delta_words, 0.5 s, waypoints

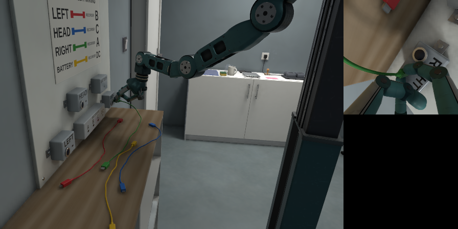R -236 385 1198, -74 68 3, -68 -74 2, 21, tips 0 29 105, 13 7 148, -12 7 148. Base. Camera 455, 2 35 94, 100 -6 0

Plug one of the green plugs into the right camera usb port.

R right 2 near 1 ccw 1 close 15t500501501i486492492m513492492 B500500500
